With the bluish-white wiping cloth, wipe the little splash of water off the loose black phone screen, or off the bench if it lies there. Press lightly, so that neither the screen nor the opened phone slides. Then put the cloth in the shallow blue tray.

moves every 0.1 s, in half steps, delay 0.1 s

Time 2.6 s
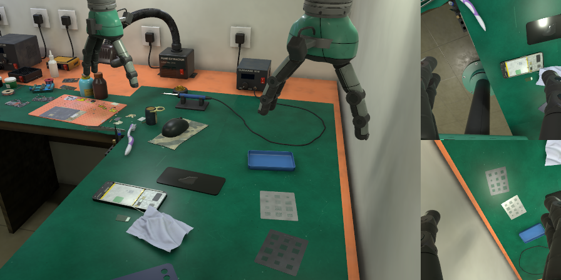C529 R539561380500600500419500559126t500425646i512574647m488574647e480480358 L443575466500600500581500441126t500575645i512426647m488426647e390485438

hold
R487510503t500506500i500494500m500494500
R469524510500498500500t500512500i500489500m500489500
R445542518i500489500m500489500
R424560528500496500500t500510499i500490499m500490499
R407576532500496500500t500507500i500489500m500489500
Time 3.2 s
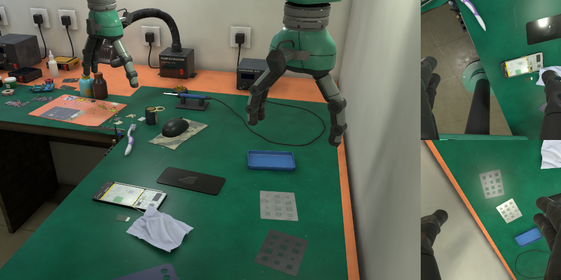C529 R531567383500600500419500558109t500436646i512563647m488563647e477479358 L443575466500600500581500441126t500575645i512426647m488426647e390485438

R396580535500496500500t500506500i500489500m500489500
R394584535501496502500t500505500i500488500m500488500
R395584537501494502500t500506500i500489500m500489500
R396582535501494502500t500507500i500496500m500496500
R396584535501494502500t500508500i500495500m500495500
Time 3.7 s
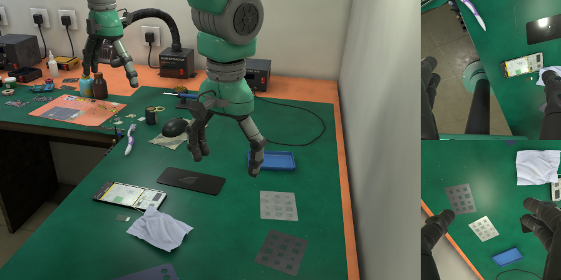C529 R505589392501600500416501554084t500446646i512546647m488546647e464480362 L443575466500600500581500441126t500575645i512426647m488426647e390485438

R401588534t500509500
R414590531501496502500t500501500i500496500m500496500
R428590527501496502500t500512500i500487499m500487499
R440594519501496502500t500501500i500499500m500499500
R455586515i500500499m500500499
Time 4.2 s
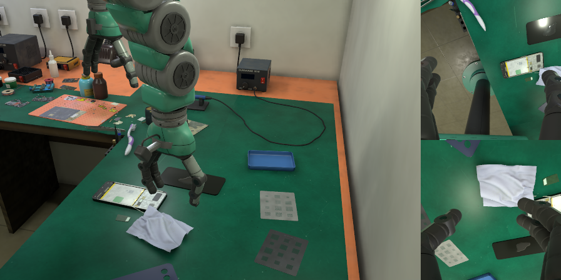C529 R482611400500600500414500551065t500456646i512538646m488538646e456488373 L443575466500600500581500441126t500575645i512426647m488426647e390485438

R468574509t500498499i500506500m500506500
R481548506
R494522505t500501500
hold
R500500500
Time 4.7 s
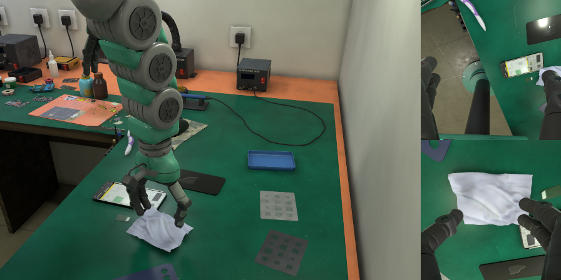C529 R476625402500600500414500551070t500456645i512543646m488543646e457498381 L443575466500600500581500441126t500575645i512426647m488426647e390485438

hold
R500506500t500505500i500495500m500495500
R500520500
R500532500t500505500i500495500m500495500
R500534500t500505500i500495500m500495500
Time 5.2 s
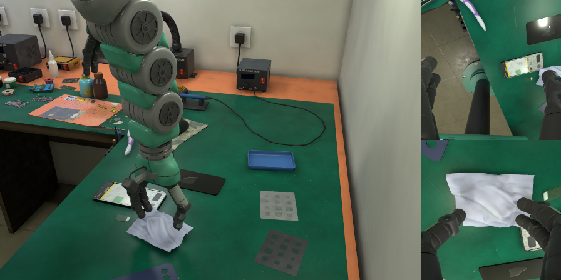C529 R476628402500600500414500551062t500460646i512539646m488539646e458499382 L443575466500600500581500441126t500575645i512426647m488426647e390485438

R500530500t500505500i500495500m500495500
R499522498t500505500i500495500m500495500
R499512498t500505500i500495500m500495500
R500504500t500505500i500495500m500495500
Rt500505500i500495500m500495500
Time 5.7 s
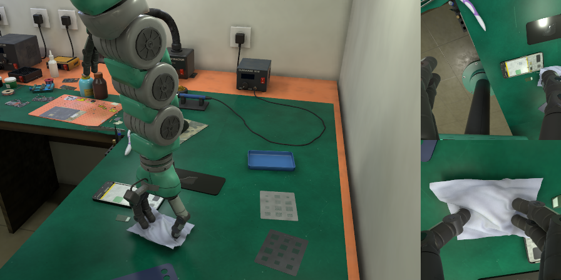C529 R476633402500600500414500551051t500466646i512534646m488534646e461504384 L443575466500600500581500441126t500575645i512426647m488426647e390485438

Rt500506500i500495500m500495500
Rt500506500i500495500m500495500
Rt500506500i500495500m500495500
Rt500506499i500495500m500495500
Rt500506499i500495500m500495500
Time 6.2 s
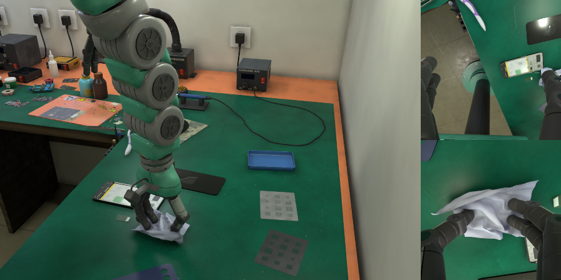C529 R476633402500600500414500551040t500471646i512528647m488528647e461504384 L443575466500600500581500441126t500575645i512426647m488426647e390485438

Rt500506499i500495500m500495500
Rt500505500i500495500m500495500
Rt500505500i500495500m500495500
Rt500504500i500495500m500495500
Rt500505500i500495500m500495500
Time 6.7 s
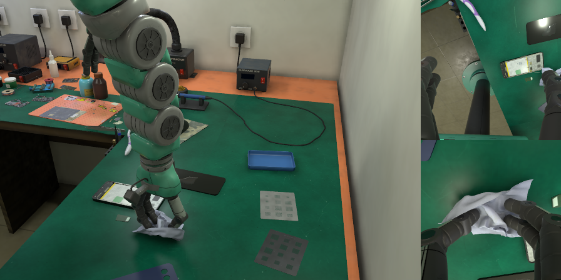C529 R476633402500600500414500551029t500478645i512524647m488523647e461504384 L443575466500600500581500441126t500575645i512426647m488426647e390485438

Rt500505500i500495500m500495500
Rt500505500i500495500m500494500
R499502498t500505500i500494500m500494500
Rt500505500i500494500m500494500
Rt500505500i500494500m500494500
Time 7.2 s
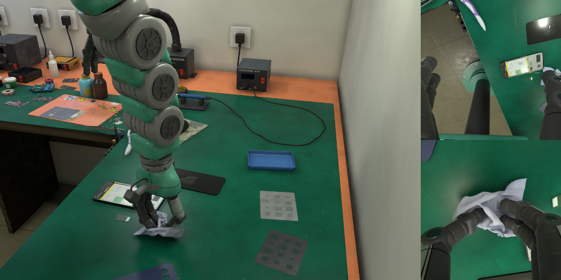C529 R476633402500600500414500551017t500484646i512518647m488518647e461504384 L443575466500600500581500441126t500575645i512426647m488426647e390485438

R500502500t500505500i500494500m500494500
Rt500505500i500494500m500493500
Rt500505500i500494500m500493500
Rt500506500i500494500m500493499
Rt500506500i500494500m500492499
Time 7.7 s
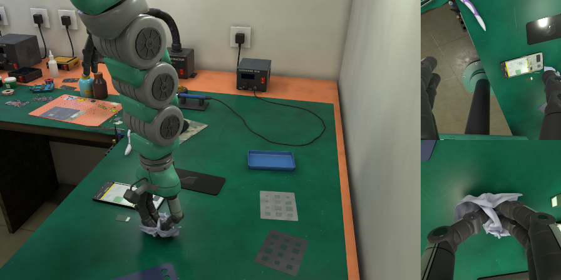C529 R476633402500600501414500551004t500491646i512511647m488513648e461504384 L443575466500600500581500441126t500575645i512426647m488426647e390485438

Rt500506500i500494500m500498499
R502500499t500506499i500493499
R500492500t500508496i500492497m500493497
R500478500t500520488i500482491m500481492e484482500
R501456504t500530478i500474484m500473486e478466495
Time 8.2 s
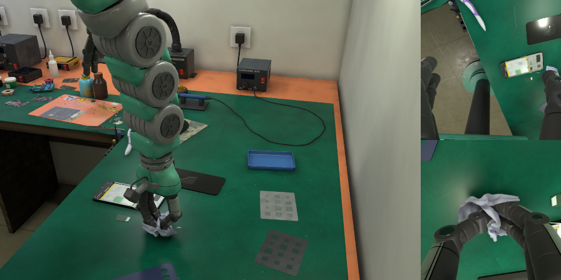C529 R476632402500600500414500551000t500496646i512507648m488508647e460504384 L443575466500600500581500441126t500575645i512426647m488426647e390485438

R503442510t500532476i500472483m500473485
R507442523m500473485
R506450529t500531477i500473484
R505470522
hold
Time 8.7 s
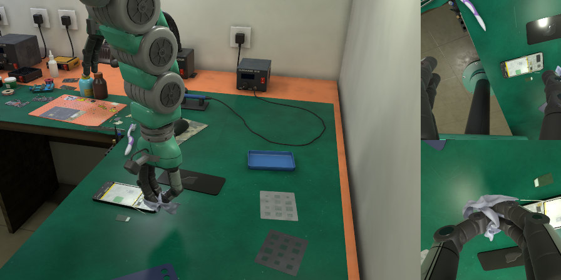C529 R477619406500600500414500551000t500497645i512506647m488507646e455495382 L443575466500600500581500441126t500575645i512426647m488426647e390485438

hold
hold
hold
R507500523500498500500
R513500552
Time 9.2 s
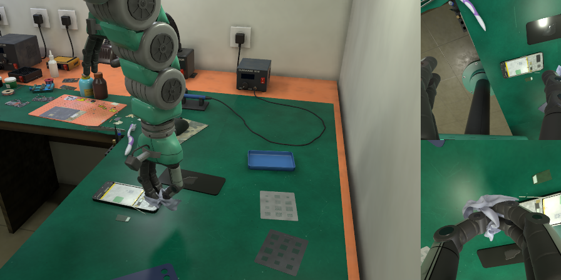C529 R477618407500600500414500551000t500497645i512506647m488507646e455494383 L443575466500600500581500441126t500575645i512426647m488426647e390485438

R520500585500498500500
R528500607
R531502620500498500500
R531504623
R526520611502498499500
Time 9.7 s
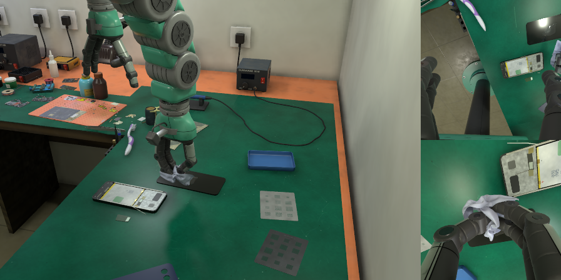C529 R484618431499600499413500549000t500497645i512506647m488507646e457499398 L443575466500600500581500441126t500575645i512426647m488426647e390485438

R521536590
R513556552502498499500
R505560522
R500554500
R500532497
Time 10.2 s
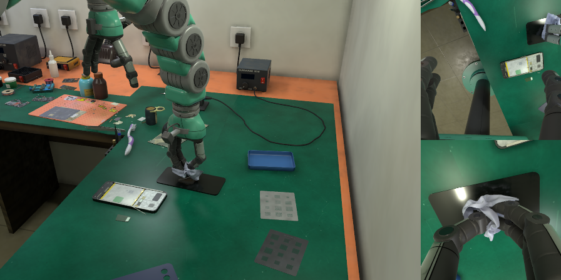C529 R487630447500600499412500548000t500497645i512506647m488507646e460512413 L443575466500600500581500441126t500575645i512426647m488426647e390485438

R502514499
hold
R500502500
hold
R497502503
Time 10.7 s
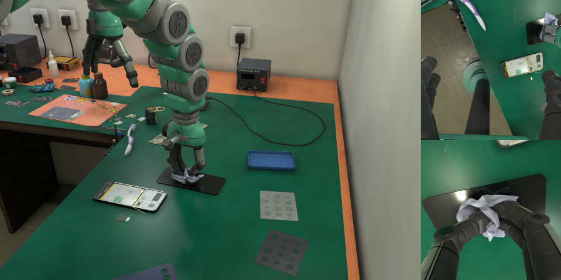C529 R487632447500600500412500548000t500497645i512506647m488507646e461515414 L443575466500600500581500441126t500575645i512426647m488426647e390485438

R482502510
R467504517
R461504512
R469502500
R492502488
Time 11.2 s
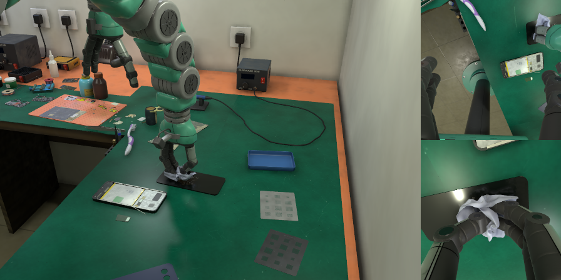C529 R481632449500600500412500548000t500497645i512506647m488507646e458514416 L443575466500600500581500441126t500575645i512426647m488426647e390485438

R519504482
R539504478
R547502481
R551502483
R548502488
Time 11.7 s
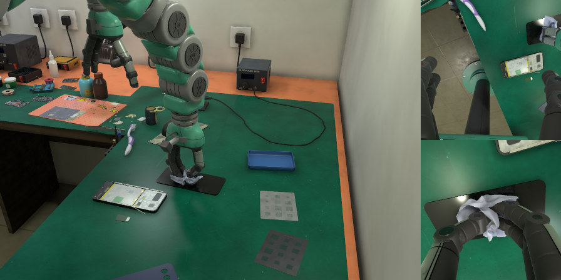C529 R488632445500600500412500548000t500497645i512506647m488507646e461514413 L443575466500600500581500441126t500575645i512426647m488426647e390485438

R536502499
R518504511
R493504519
R471502522
R454502520
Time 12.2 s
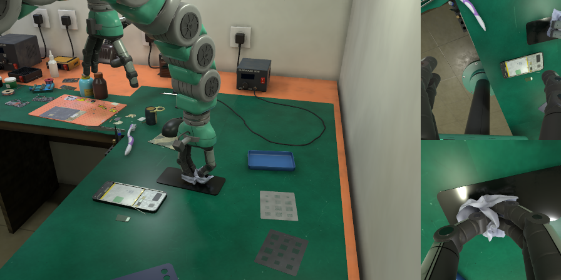C529 R492632446500600500412500548000t500497645i512506647m488507646e465516412 L443575466500600500581500441126t500575645i512426647m488426647e390485438

R450504519
R451504513
R455502506
R474502494
R496502483
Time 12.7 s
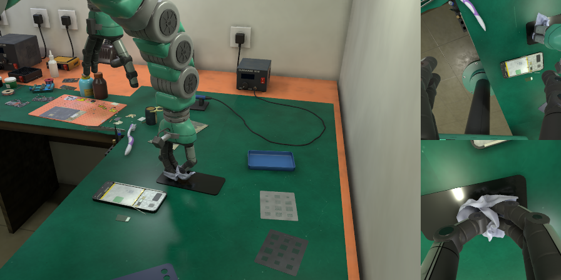C529 R481632450500600500412500548000t500497645i512506647m488507646e457514416 L443575466500600500581500441126t500575645i512426647m488426647e390485438

R522502476
R539504478
R548502480
R551502483
R549502490
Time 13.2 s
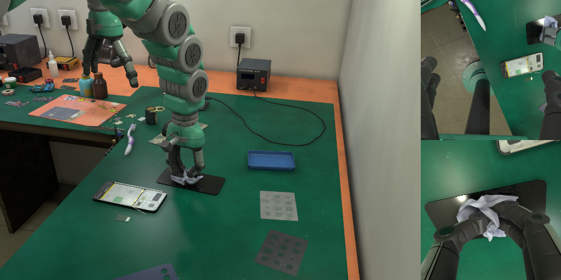C529 R488632445500600500412500548000t500497645i512506647m488507646e461514412 L443575466500600500581500441126t500575645i512426647m488426647e390485438

R540500498
R525480502500498500500
R514456504
R519430510500496500500
R531420515500494500500
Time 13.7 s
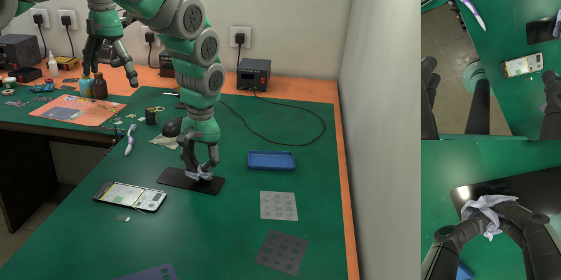C529 R496627444500600500412500547000t500497645i512506647m488507646e466514410 L443575466500600500581500441126t500575645i512426647m488426647e390485438

R542434522500494500500
R540460519499494498500
R527482514
R508496504500498500500
hold
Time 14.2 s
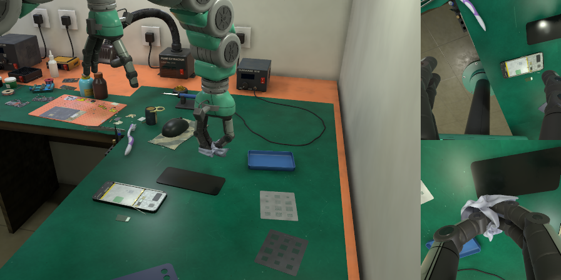C529 R504615448500600500410500543000t500497645i512506647m488507646e468509410 L443575466500600500581500441126t500575645i512426647m488426647e390485438

R501502502
hold
hold
hold
hold
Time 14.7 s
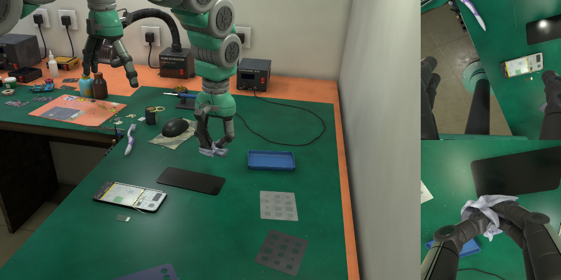C529 R504615449500600500410500543000t500497645i512506647m488507646e468509410 L443575466500600500581500441126t500575645i512426647m488426647e390485438

hold
R525502511500496497500
R553504523503490495500
R586506537505484493500
R606508544506482492500
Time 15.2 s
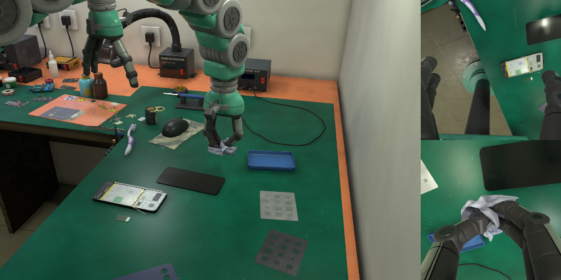C529 R511615452502600501408501539000t500497645i512506647m488507646e471512411 L443575466500600500581500441126t500575645i512426647m488426647e390485438

R610510546506484492500
R604512543506486492500e557574520
R588524536506486492500e554576512
R566550528506486492500e544576505
R538566520505488493500
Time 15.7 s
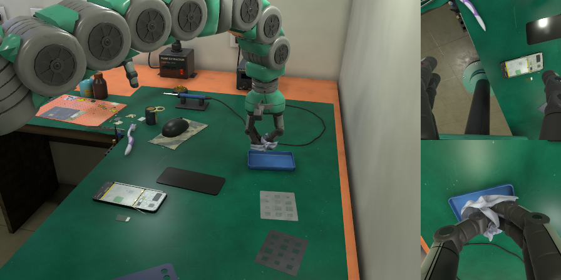C529 R536619462507600506404505526000t500497645i512506647m488507646e485531417 L443575466500600500581500441126t500575645i512426647m488426647e390485438

R519566510
R507548502503498497500
R502528499
hold
hold
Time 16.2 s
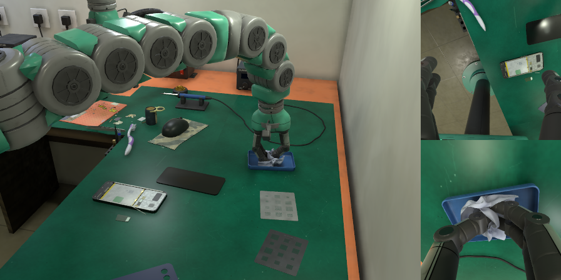C529 R540631464509599508403507522000t500497645i512506647m488507646e489542418 L443575466500600500581500441126t500575645i512426647m488426647e390485438

hold
hold
hold
R498498501
hold
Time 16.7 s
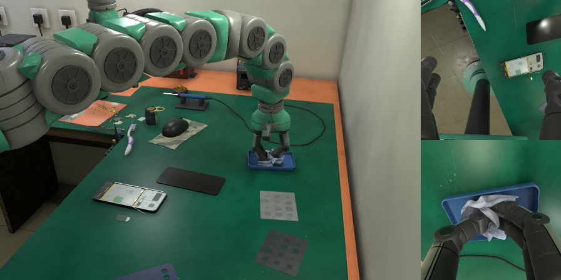C529 R540631464509599509403507522000t500497645i512506647m488507646e489542418 L443575466500600500581500441126t500575645i512426647m488426647e390485438

hold
hold
hold
R500496500t500525482i500479487m500479488
R500492500t500504494i500497495m500497496
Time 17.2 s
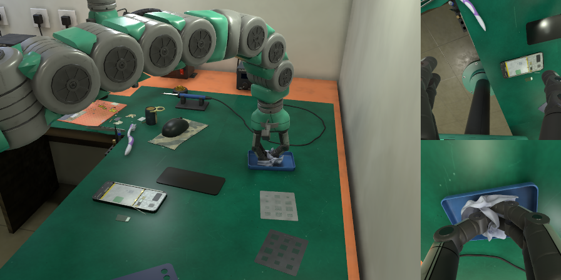C529 R540631464509599509403507522000t500497645i512506647m488507646e489542418 L443575466500600500581500441126t500575645i512426647m488426647e390485438

R500486500t500480500i500517499m500516500
R500480500t500473501i500523500m500522501
R497464497t500470503i500526502m500525502
R494448492t500485501i500514501m500514501
R486430486t500495500i500505500m500505500
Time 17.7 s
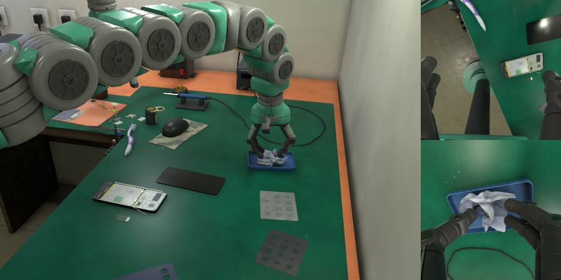C529 R540625464509599509403507522040t500471645i512527646m488527647e488539417 L443575466500600500581500441126t500575645i512426647m488426647e390485438

R476422478t500501500
R464428467i500499500m500499500
R458434462
R456454461
R462466467
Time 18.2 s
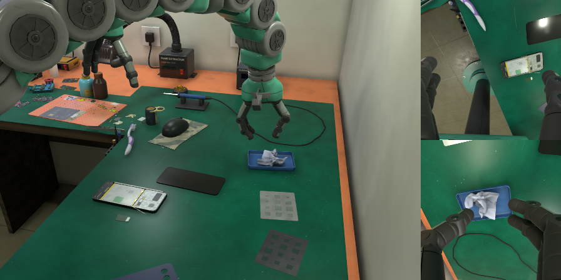C529 R532607457510599510403508522042t500470645i512529646m488529647e482518411 L443575466500600500581500441126t500575645i512426647m488426647e390485438

R478484480
hold
hold
R500502500
hold
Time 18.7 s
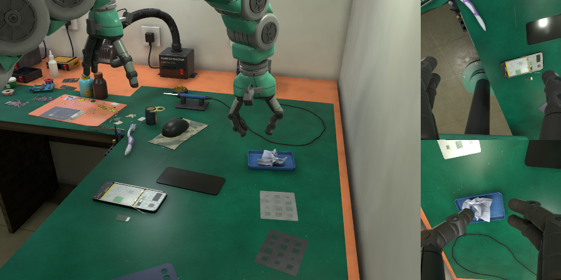C529 R528604453509599509403507522042t500470645i512529646m488529647e478511408 L443575466500600500581500441126t500575645i512426647m488426647e390485438

hold
hold
hold
hold
hold
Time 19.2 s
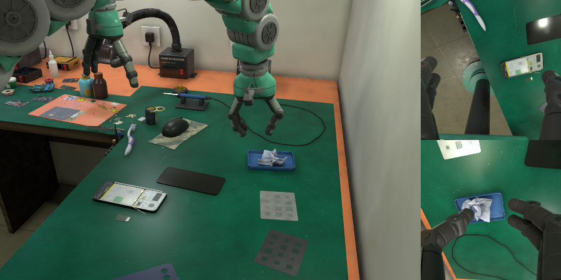C529 R528604453509599509403507522042t500470645i512529646m488529647e478511408 L443575466500600500581500441126t500575645i512426647m488426647e390485438

hold
hold
hold
hold
hold
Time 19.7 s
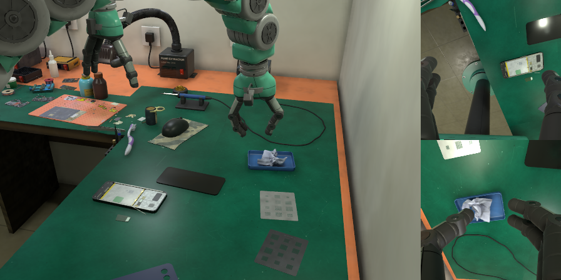C529 R528604453509599509403507522042t500470645i512529646m488529647e478511408 L443575466500600500581500441126t500575645i512426647m488426647e390485438

hold
hold
hold
hold
hold
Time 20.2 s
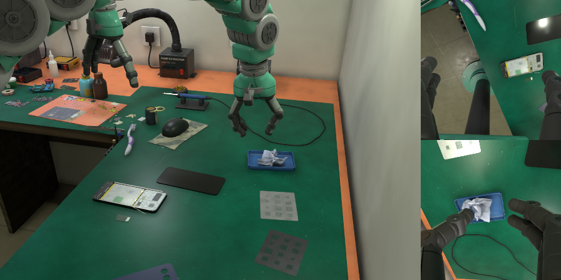C529 R528604453509599509403507522042t500470645i512529646m488529647e478511408 L443575466500600500581500441126t500575645i512426647m488426647e390485438

hold
hold
hold
hold
hold
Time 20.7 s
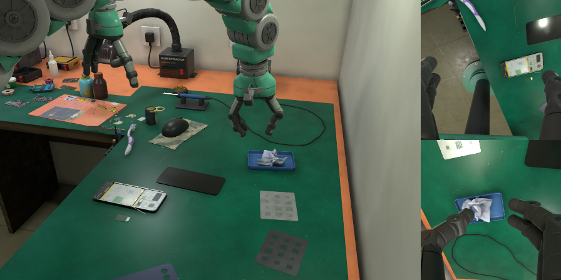C529 R528604453509599509403507522042t500470645i512529646m488529647e478511408 L443575466500600500581500441126t500575645i512426647m488426647e390485438

done
